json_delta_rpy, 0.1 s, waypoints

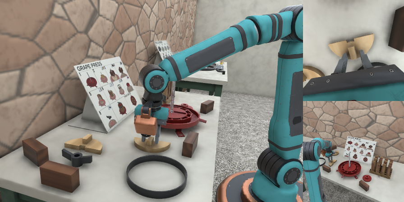R 599 238 43, 0 -5 -100, -100 2 0, 38. Base. Camera 465 961 418, 18 -94 -30, -98 -20 5

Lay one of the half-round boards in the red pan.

{"arm": {"position": {"x": -0.4, "y": -0.5, "z": -1.1}, "grip": 0.00}}
